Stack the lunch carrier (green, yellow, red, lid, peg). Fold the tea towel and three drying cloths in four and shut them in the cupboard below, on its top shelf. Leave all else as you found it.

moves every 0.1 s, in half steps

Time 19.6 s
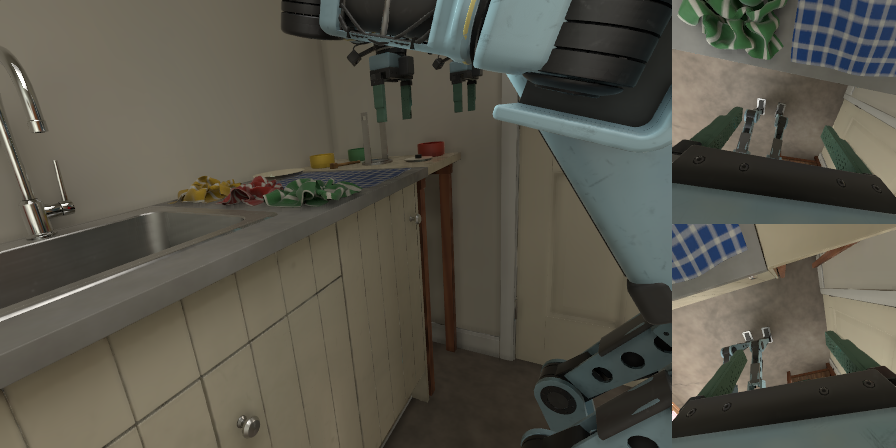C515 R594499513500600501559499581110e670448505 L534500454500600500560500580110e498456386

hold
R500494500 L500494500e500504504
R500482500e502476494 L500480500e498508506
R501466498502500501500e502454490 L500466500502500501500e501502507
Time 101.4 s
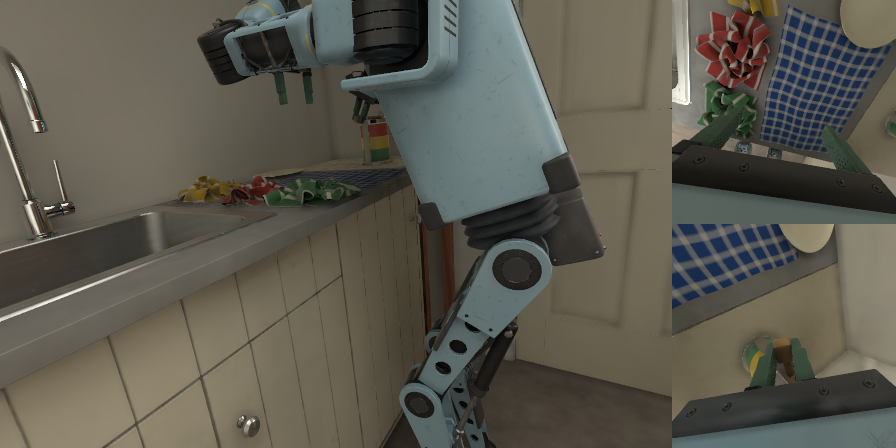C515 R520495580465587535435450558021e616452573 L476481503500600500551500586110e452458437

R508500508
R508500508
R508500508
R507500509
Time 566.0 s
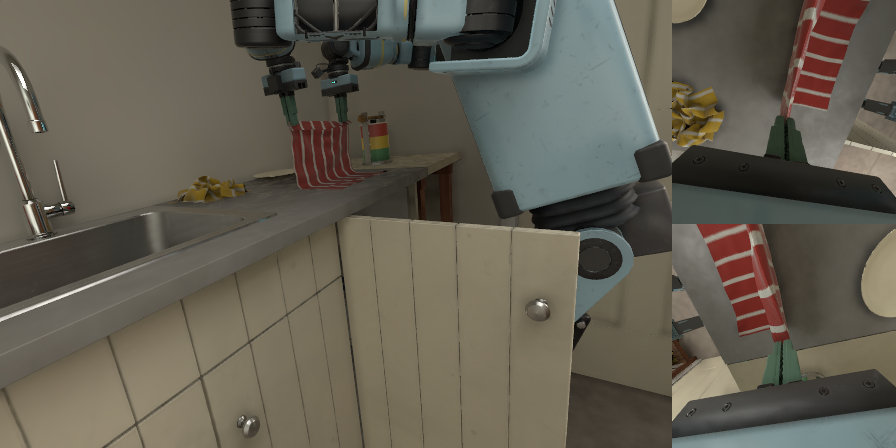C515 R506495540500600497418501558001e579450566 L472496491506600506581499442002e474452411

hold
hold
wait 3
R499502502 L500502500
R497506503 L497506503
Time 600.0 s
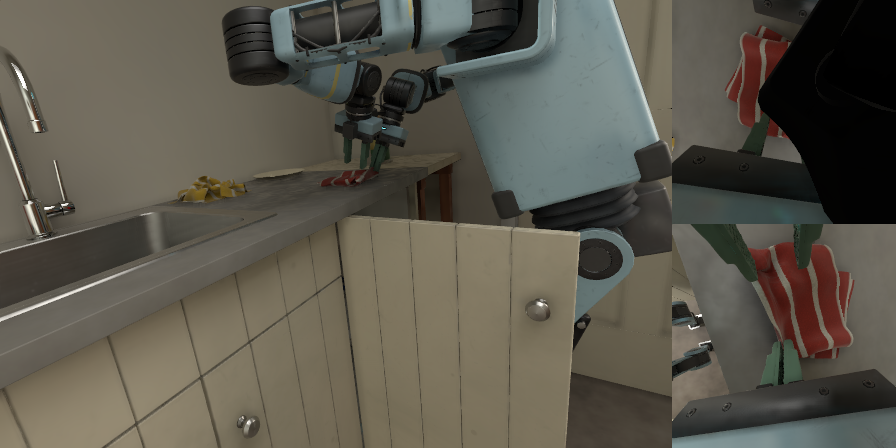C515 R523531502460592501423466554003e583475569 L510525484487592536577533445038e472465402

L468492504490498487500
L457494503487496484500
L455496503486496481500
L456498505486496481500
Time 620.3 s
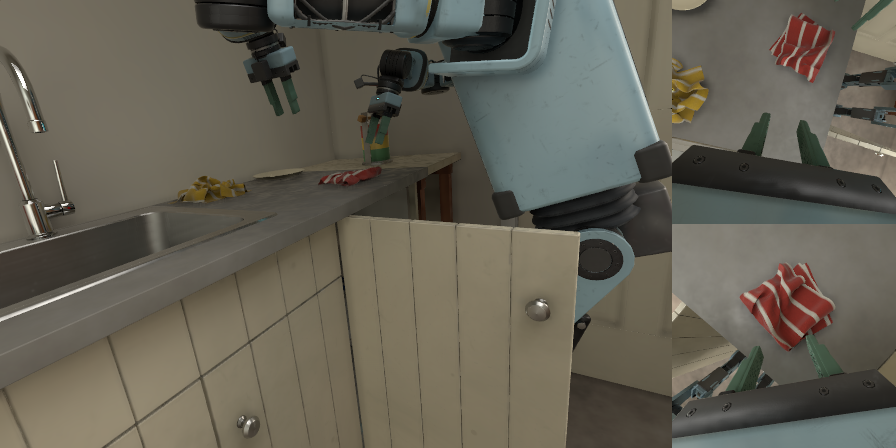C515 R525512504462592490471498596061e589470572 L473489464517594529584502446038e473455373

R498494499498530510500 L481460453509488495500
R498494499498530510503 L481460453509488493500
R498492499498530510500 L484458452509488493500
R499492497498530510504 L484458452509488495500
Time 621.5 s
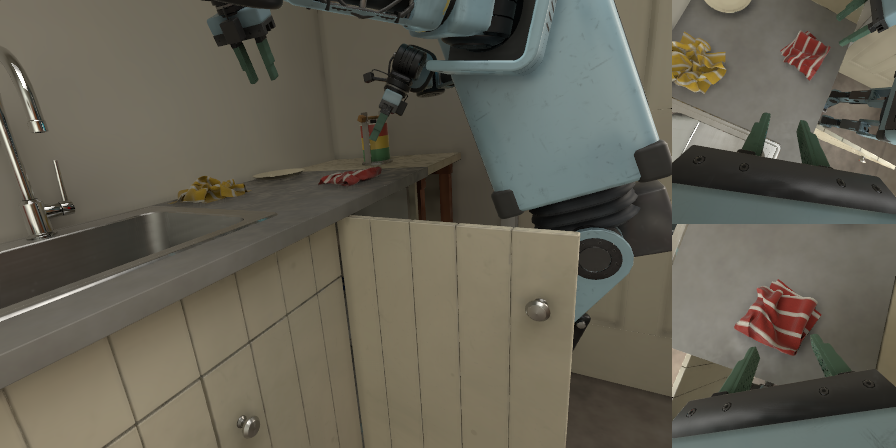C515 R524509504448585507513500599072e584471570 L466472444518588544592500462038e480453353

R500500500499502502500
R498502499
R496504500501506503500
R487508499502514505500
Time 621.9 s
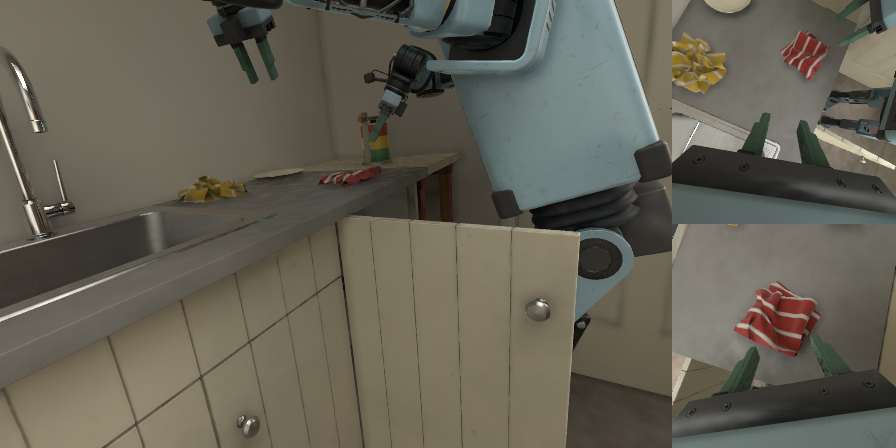C515 R524510504447584508515500599072e583472569 L466472444518588544592500462038e480453353

R482512497503520508500
R478516495505524509500
R477518497505526509500
R477516497504528510500e458512471
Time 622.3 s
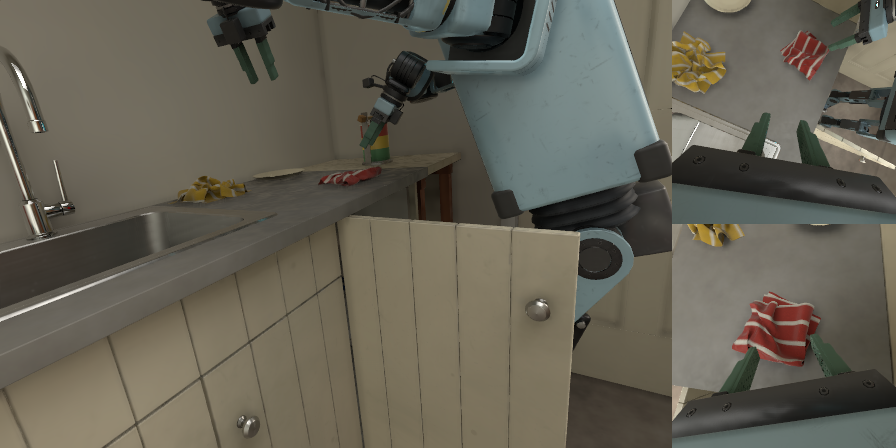C515 R519514503444580522535499594072e576475564 L466472444518588543592500462038e480453353

R477516497504528510503e459512469
R475518498504530510500e460514466 L500500500
R474522500504530510500e462504466
R471528501504528506500e462492466
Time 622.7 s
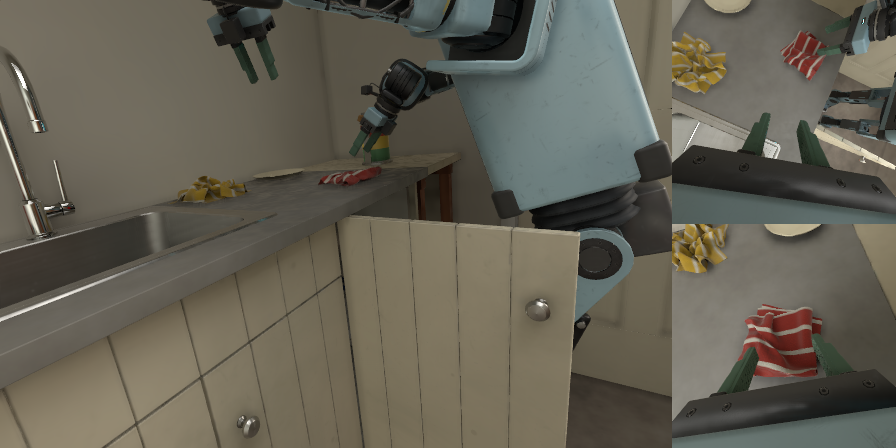C515 R513518502445575536555500584075e567477557 L466472444518588543592500462038e480453353

R471530503501528503500e462488466
R471530503500526500500e466490468
R472534503500524500500e473504471
R479530504500516500500e484512480
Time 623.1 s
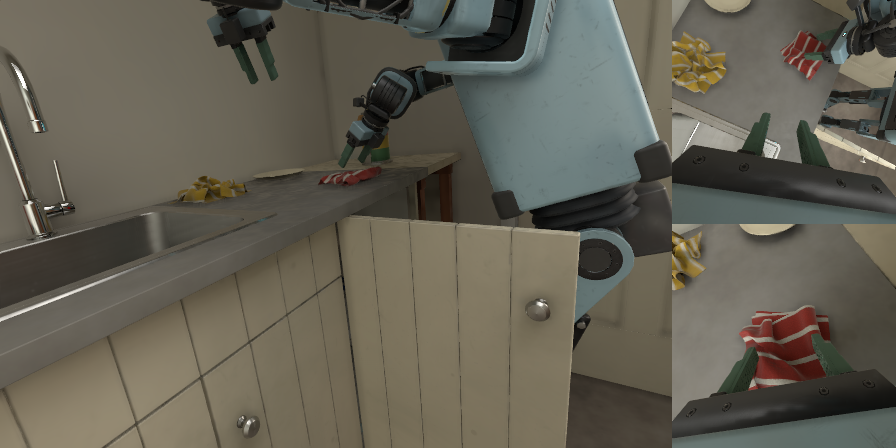C515 R507525503452574547570500572075e560476550 L466472444518588544592500462038e480454353

R488528503500508500500e494516489
R495526502e498514495
R499524502
R499522502
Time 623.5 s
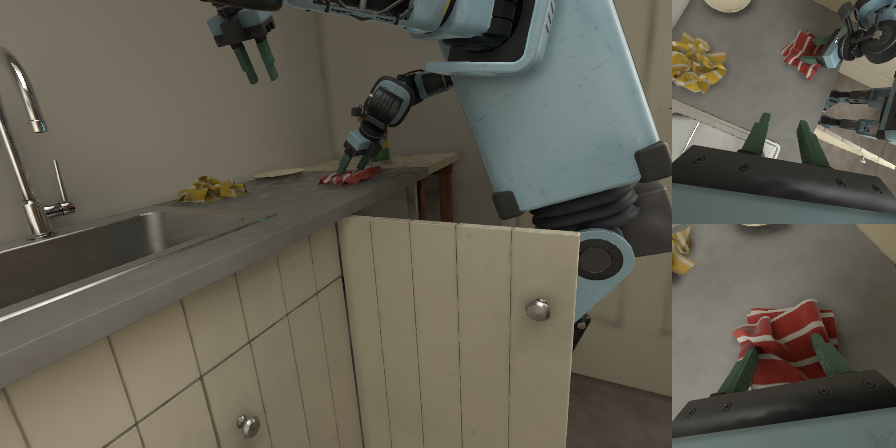C515 R506531503453575548571500570075e559479548 L466472444518588543592500462038e480454353

R497518501
R499514502500500500497
R500508500500500500509
hold
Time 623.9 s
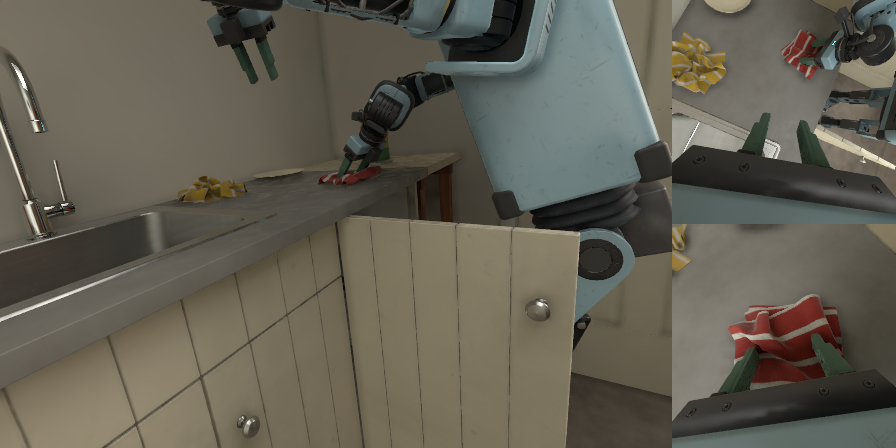C515 R505533504453574548571500570074e559481548 L466472444518588544592500462038e480454353

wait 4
R500502500
R500506500
R500508500
R500508500
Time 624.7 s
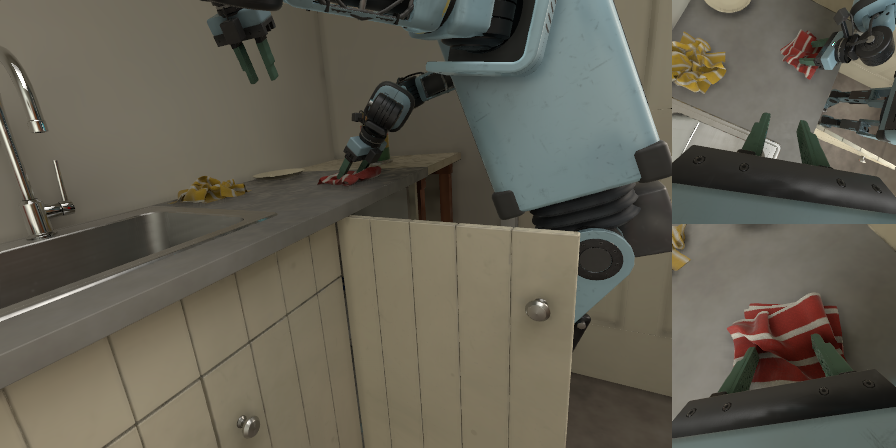C515 R505534504453574548571500570074e559481548 L466472444518588544592500462038e480454353

R500510500
hold
R502510501
hold
R500508500502500496490
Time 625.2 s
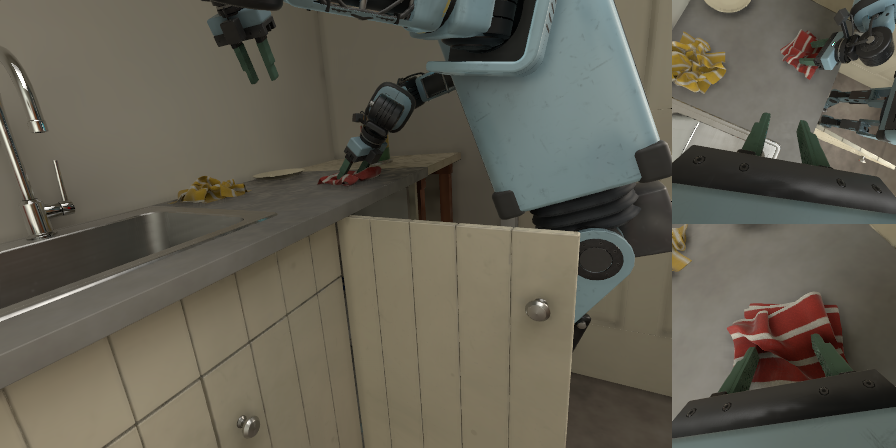C515 R505534504452574547571501570074e559482548 L466472444518588544592500462038e480454353

R500508500502500496490
R500508500500500496490
hold
R503508503502500496493
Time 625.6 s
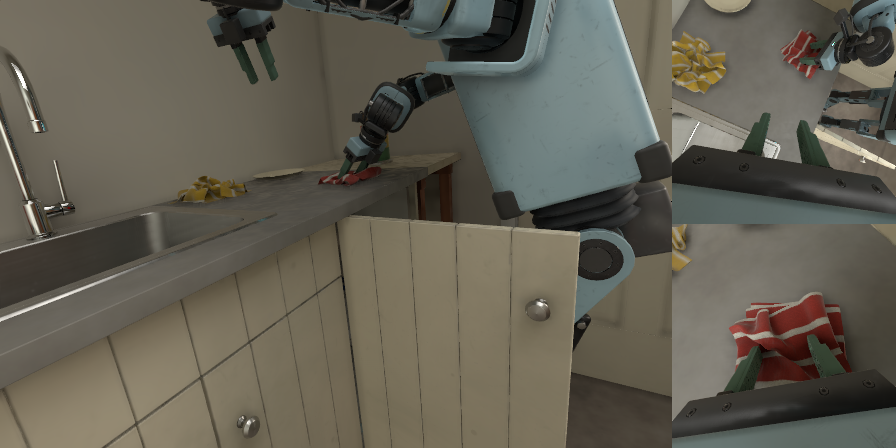C515 R505534503453574547571501570064e559482548 L466472444518588544592500462038e480454353

hold
hold
hold
R503510503501500498492
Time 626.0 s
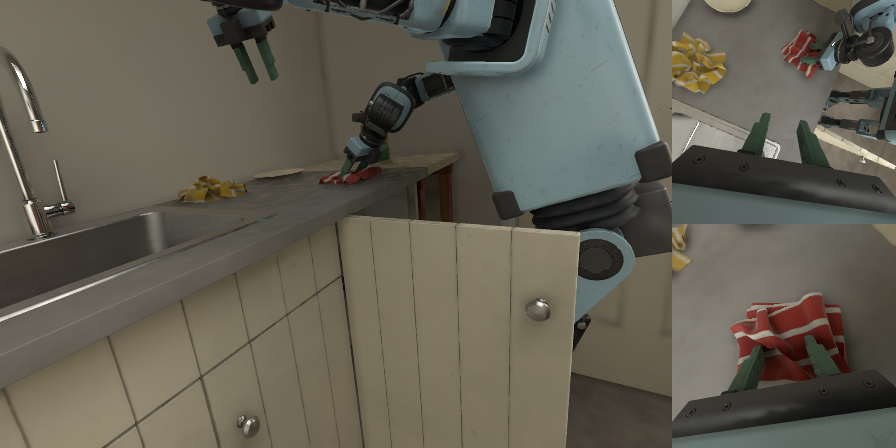C515 R505534503452574548571501570057e559482548 L466472444518588544592500462038e480454353

hold
R503508503
hold
R501508503500500496492
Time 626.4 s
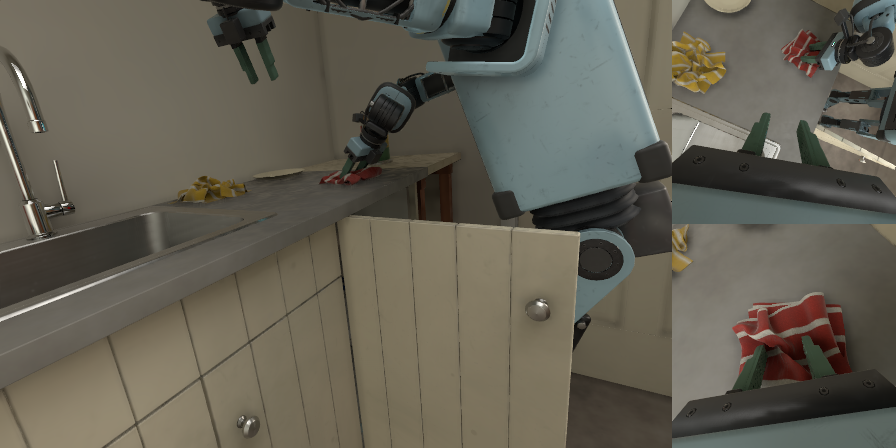C515 R505534503452574547571501570044e559482548 L466472444518588544592500462038e480454353

hold
R503510503502500496500
hold
R503508503502500496492
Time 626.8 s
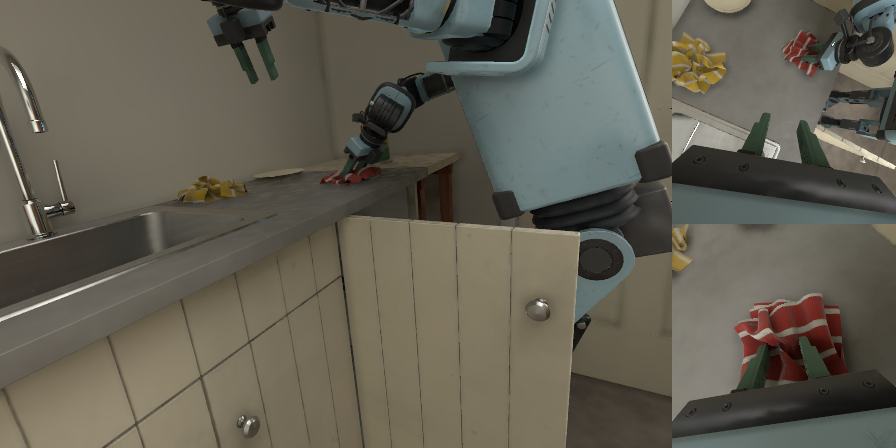C515 R505534503452574547571501570036e559482548 L466472444518588544592500462038e480454353

hold
hold
R501510503
R501510503500500496492
hold
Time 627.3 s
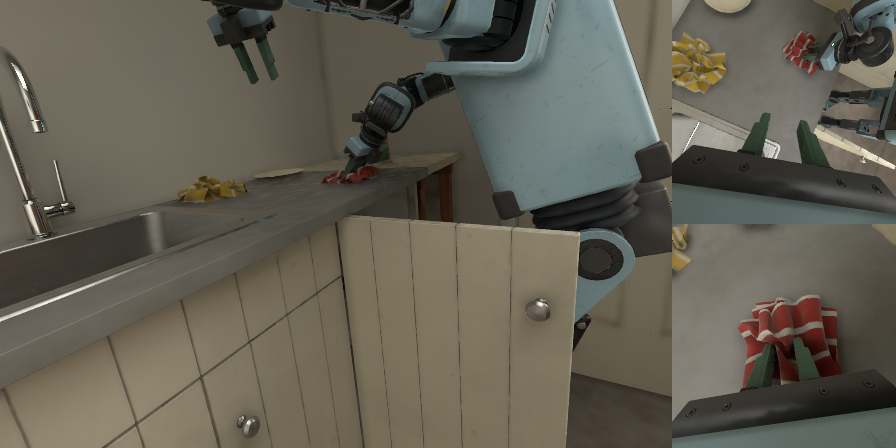C515 R505534503452574547571501571028e559482548 L466472444518588544592500462038e480454353

R503508503
hold
R503510503501502498492
hold
R501508503
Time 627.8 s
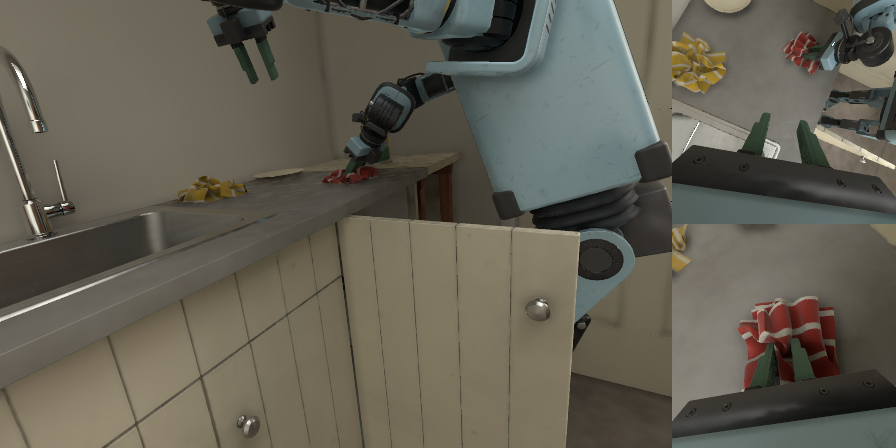C515 R505534503452574548571501570021e559482548 L466472444518588544592500462038e480454353

hold
R501510503502500496491
hold
R502508501499500497500
hold
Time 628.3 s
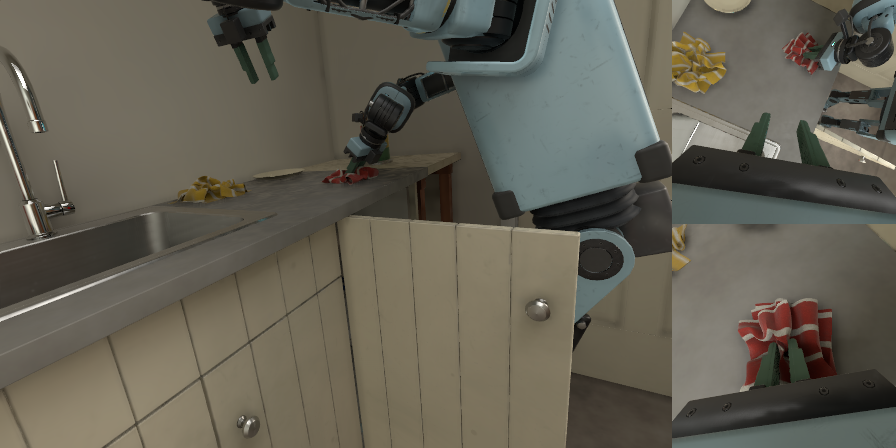C515 R505534504453574548572500570013e559482548 L466472444518588544592500462038e480454353

R499508502499500497493
R500508500499498497493
R500508500
R500508500500500500500
